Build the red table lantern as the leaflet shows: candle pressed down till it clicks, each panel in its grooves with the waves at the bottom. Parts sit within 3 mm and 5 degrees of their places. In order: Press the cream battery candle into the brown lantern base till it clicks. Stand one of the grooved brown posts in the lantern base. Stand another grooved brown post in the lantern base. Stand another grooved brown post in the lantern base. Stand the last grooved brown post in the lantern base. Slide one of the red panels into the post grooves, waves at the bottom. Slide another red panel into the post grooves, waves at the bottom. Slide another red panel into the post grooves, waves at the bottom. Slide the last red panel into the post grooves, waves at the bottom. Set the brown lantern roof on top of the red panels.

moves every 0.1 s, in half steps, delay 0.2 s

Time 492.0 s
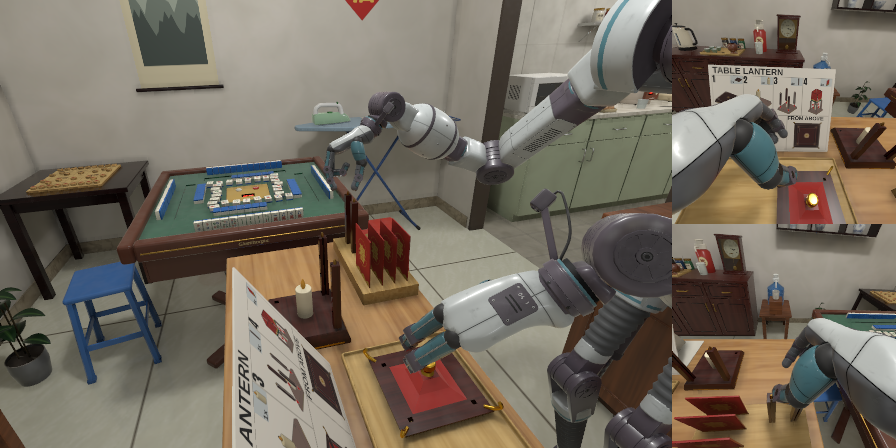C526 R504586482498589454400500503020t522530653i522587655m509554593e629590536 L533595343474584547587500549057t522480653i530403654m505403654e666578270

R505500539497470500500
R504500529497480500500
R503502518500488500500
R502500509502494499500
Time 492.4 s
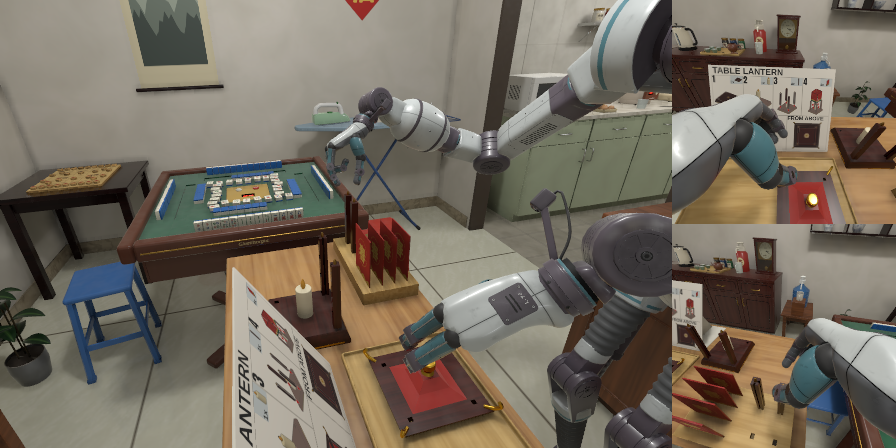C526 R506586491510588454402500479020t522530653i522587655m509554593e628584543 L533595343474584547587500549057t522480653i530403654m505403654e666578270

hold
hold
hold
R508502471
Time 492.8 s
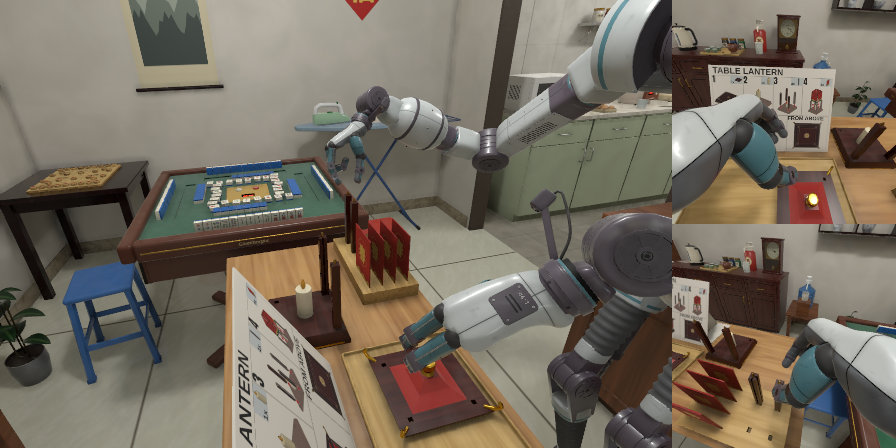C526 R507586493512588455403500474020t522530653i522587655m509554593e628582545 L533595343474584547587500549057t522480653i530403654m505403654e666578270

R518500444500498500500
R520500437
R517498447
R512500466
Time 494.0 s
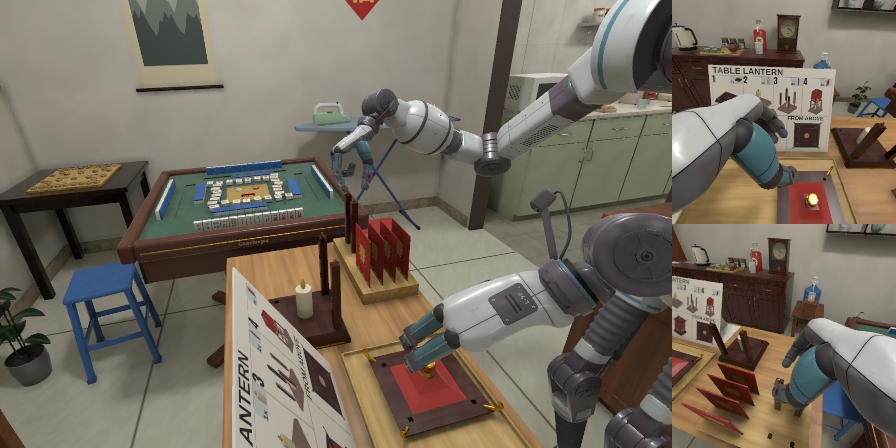C526 R511586479513588455404500473020t522530653i522587655m509554593e628585542 L533595343474584547587500549057t522480653i530403654m505403654e666578270

R500540490
R500546490e514522482
R501544492
R502540493t500501500i500499500
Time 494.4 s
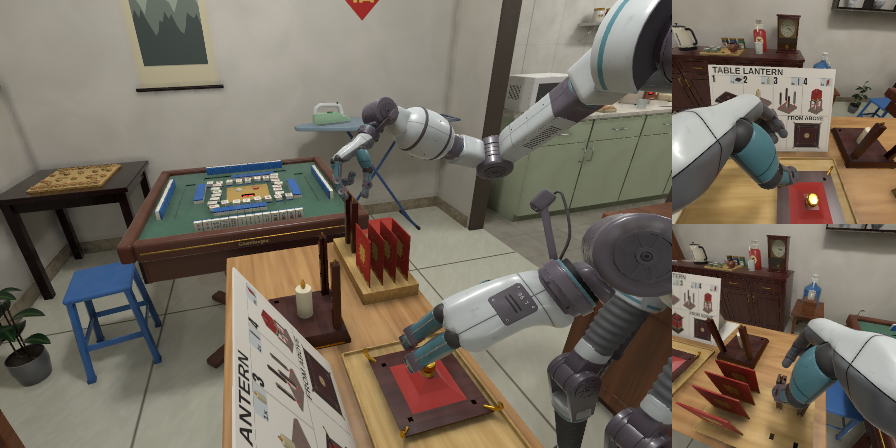C526 R511593477512588455403500474020t522530653i522587655m509554593e630587540 L533595343474584547587500549057t522480653i530403654m505403654e666578270

R502528496t500505500i501496500
R502516499
R500506500i500496500
R500504500t500504500i500496500
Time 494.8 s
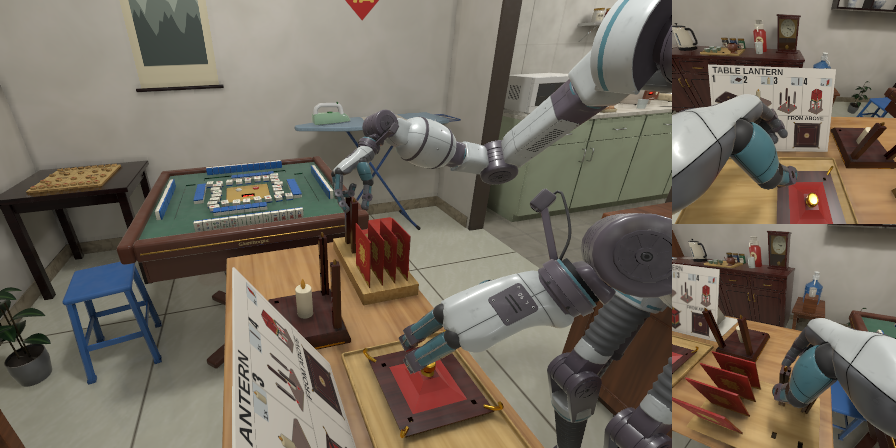C526 R511600476512588454403500474017t522532653i523584655m509554593e632590538 L533595343474584547587500549057t522480653i530403654m505403654e666578270

Ri500496500
Rt500504500i501496500
Rt499504500i500496500
Rt499504500i500496500
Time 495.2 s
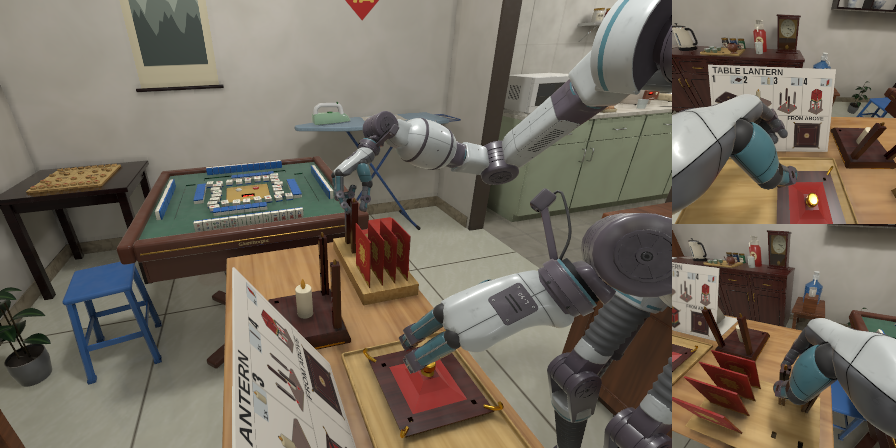C526 R511601476512588455403500474010t522537653i523580655m509554593e633591537 L533595343474584547587500549057t522480653i530403654m505403654e666578270

Rt499504500i500496500
Rt500501500i500501500
Rt501503499i501497499
Rt501506498i501493498m500500497
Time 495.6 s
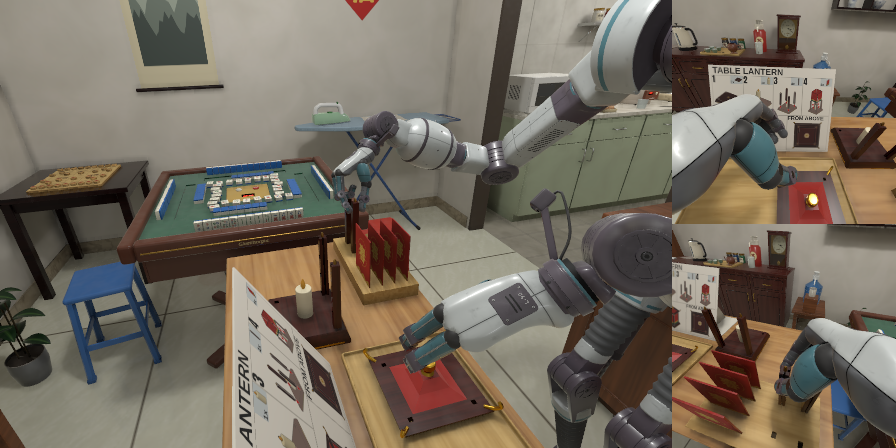C526 R511601476512588455403500474005t521540653i524576655m509554593e633591537 L533595343474584547587500549057t522480653i530403654m505403654e666578270

R500498500t501508497i501490497m500499496
R500490500
R500478500t501508498m500500496
R500468500i501492498m500500496
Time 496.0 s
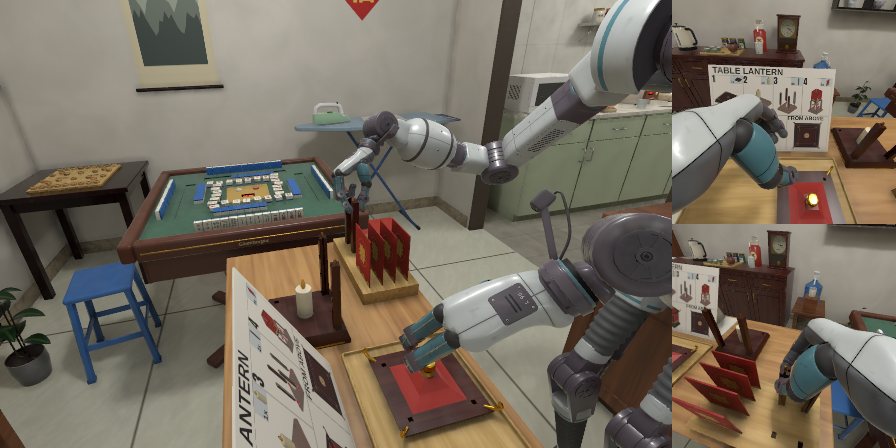C526 R511601476512588455403500474003t521541653i524575654m509554590e633591537 L533595343474584547587500549057t522480653i530403654m505403654e666578270

R500462500m500500496
R500458500m500500496
R500456500
R500468500m500500496
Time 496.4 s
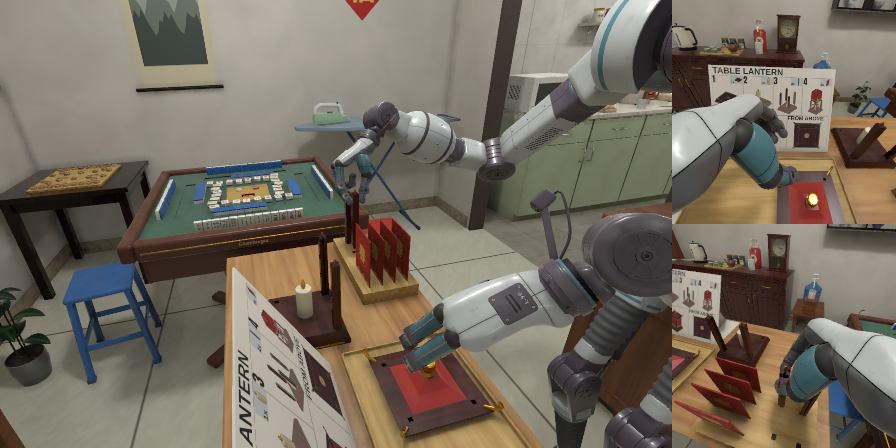C526 R511593476512588455403500474003t521541653i524575655m509554585e631589539 L533595343474584547587500549057t522480653i530403654m505403654e666578270

R500484500
Rm500501497
hold
hold
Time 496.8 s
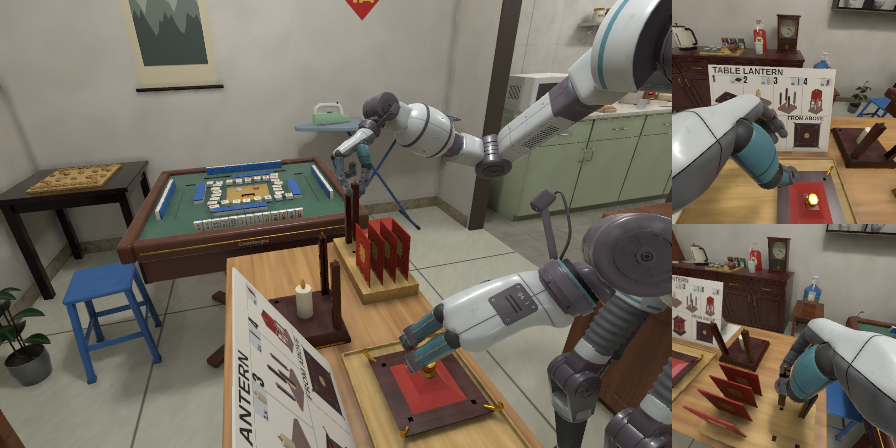C526 R511588476512588455403500474003t521541653i524575655m509554581e628586540 L533595343474584547587500549057t522480653i530403654m505403654e666578270

R489502488500510500500
R479502476500522500500
R471502464500530500500
R466504458500534500500e483528458
R463504455500536500500e479532448
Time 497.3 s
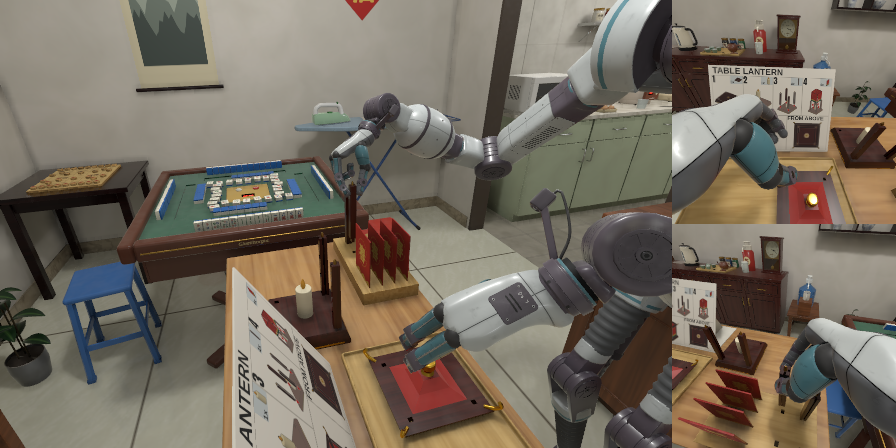C526 R509588474509588454402500482003t521541653i524575655m509555579e627588539 L533595343474584547587500549057t522480653i530403654m505403654e666578270

R465504454501536502500
R466502455501538502500
R465504456501538502500
R463504455501536502500
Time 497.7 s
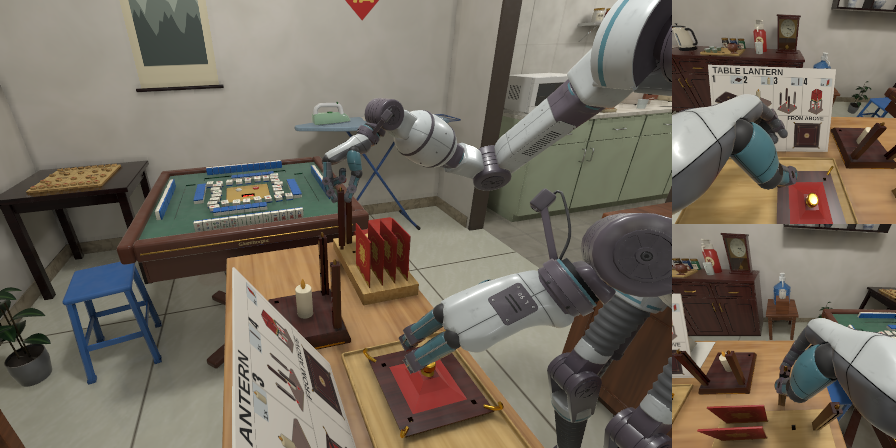C526 R501589464497588453400501508003t521541653i524575655m509555579e623593529 L533595343474584547587500549057t522480653i530403654m505403654e666578270

R464504452501536502500
R464504452502538499500
R464504452502538499500
R465504454501538502500
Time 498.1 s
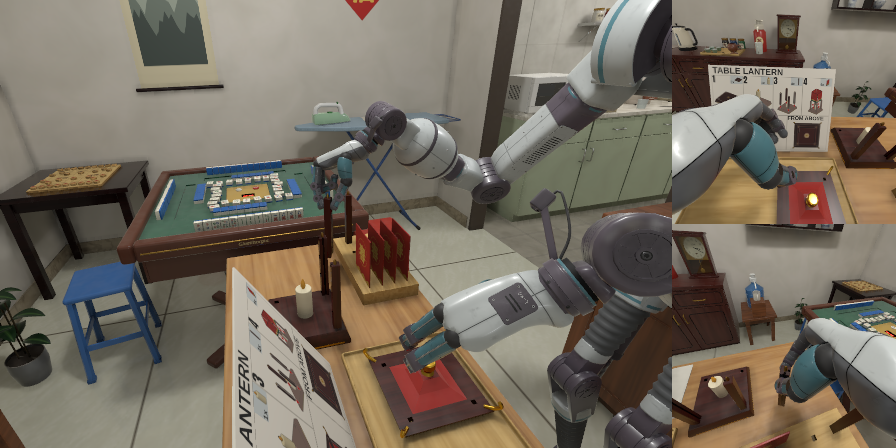C526 R492590455484588456406500535003t521541653i524575655m509555579e616599515 L533595343474584547587500549057t522480653i530403654m505403654e666578270

R465506454501538502500
R464504452503536500500
R462504453502536499500
R462504453502538499500
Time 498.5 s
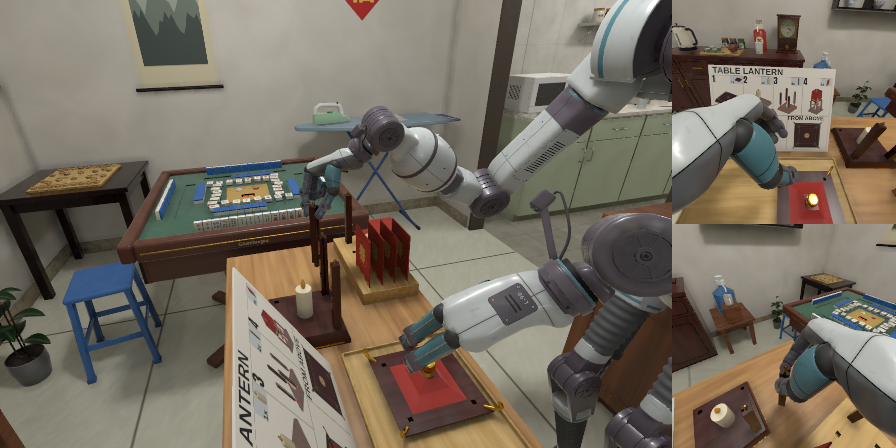C526 R484591446472588462420501560003t521541653i524575655m509555579e608603497 L533595343474584547587500549057t522480653i530403654m505403654e666578270

R463506450502538499500e456490418
R463504450503538500500
R464504452503536500500
R464502452500536500500
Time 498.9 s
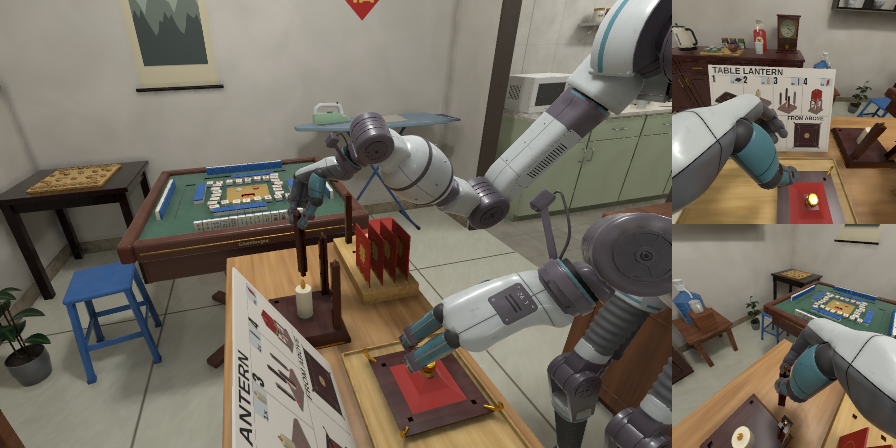C526 R475592436464589471439501579003t521541653i524575655m509555579e599602479 L533595343474584547587500549057t522480653i530403654m505403654e666578270

R462504453500538500500
R465504454503534500500
R469504458503530500500
R478508471502522499500
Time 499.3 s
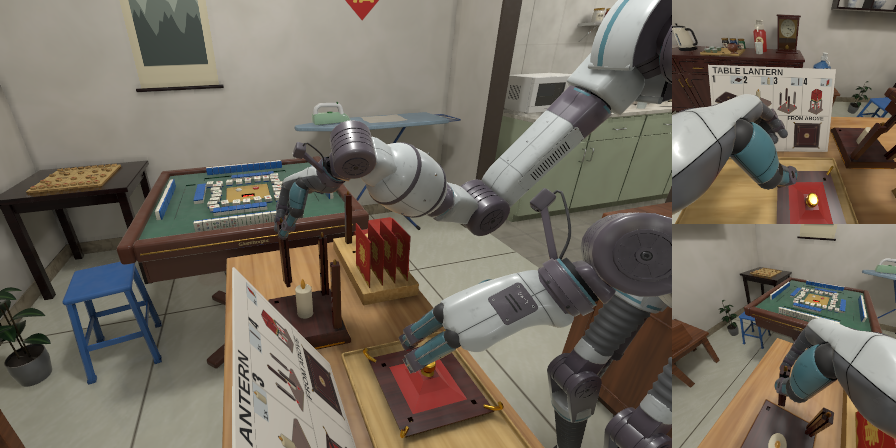C526 R467593427457589482463502593003t521541653i524575655m509555579e590597460 L533595343474584547587500549057t522480653i530403654m505403654e666578270

R488510484500512500500
R495510494500506500500
R498504497
R499502498500502500500
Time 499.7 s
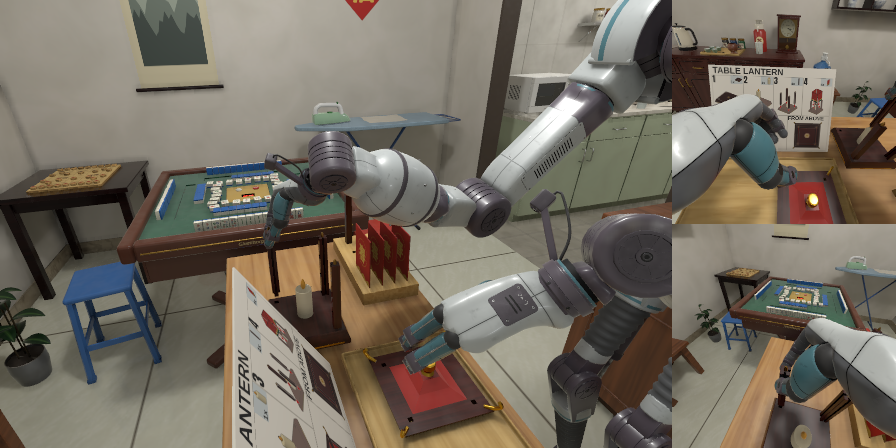C526 R461595420455589490479501598003t521541653i524575655m509555579e585591449 L533595343474584547587500549057t522480653i530403654m505403654e666578270

R500504500
R500506500
hold
hold
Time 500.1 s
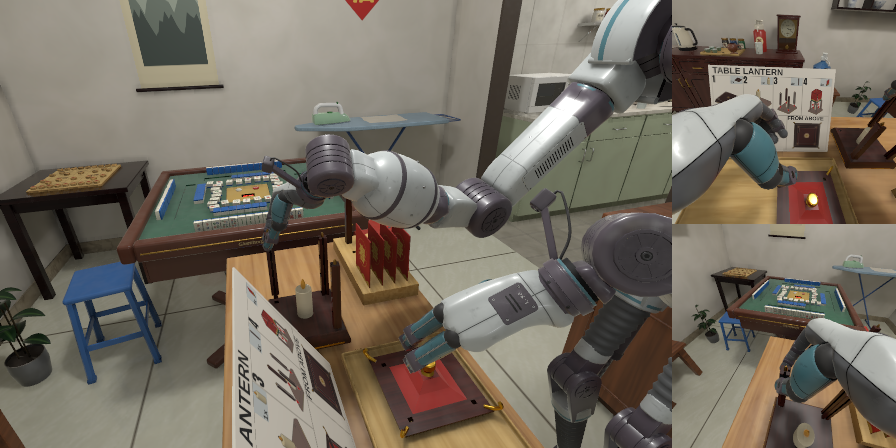C526 R461595420455589490481501598003t521541653i524575655m509555579e584591448 L533595343474584547587500549057t522480653i530403654m505403654e666578270

R500500500
hold
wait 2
R501506502
R501512504
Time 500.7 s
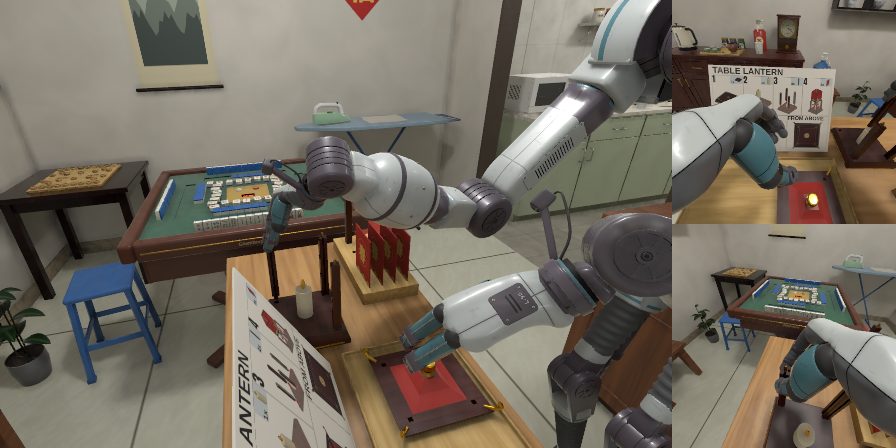C526 R461596420455589490481501598003t521541653i524575655m509555579e585591448 L533595343474584547587500549057t522480653i530403654m505403654e666578270

R500512503
R498506501e499500508
R500508500
R500510500
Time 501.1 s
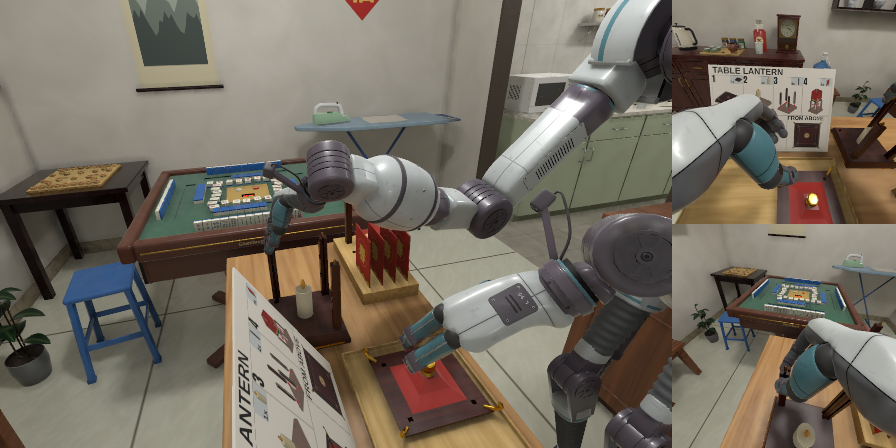C526 R461598421455589490481501598003t521541653i524575655m509555579e585592448 L533595343474584547587500549057t522480653i530403654m505403654e666578270

R500514500
R500512500
R500510500
R500504500
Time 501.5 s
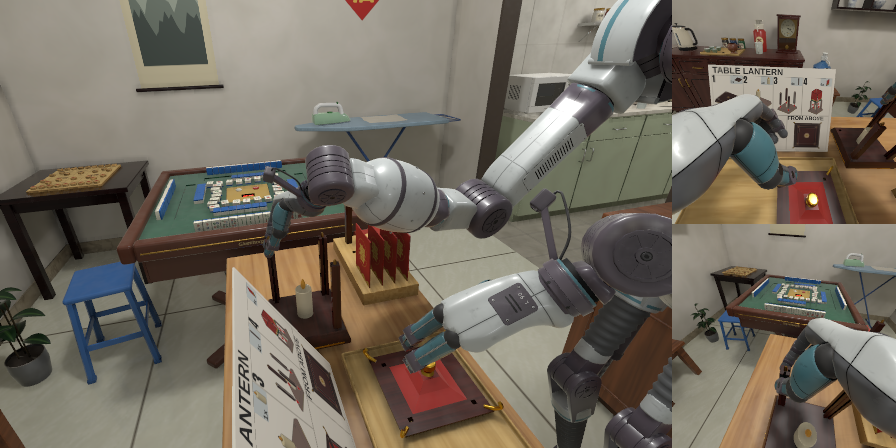C526 R461600421455589490481501598003t521541653i524575655m509555579e585592449 L533595343474584547587500549057t522480653i530403654m505403654e666578270

hold
hold
R500506500
R500510500t502506498i501494498m500501499
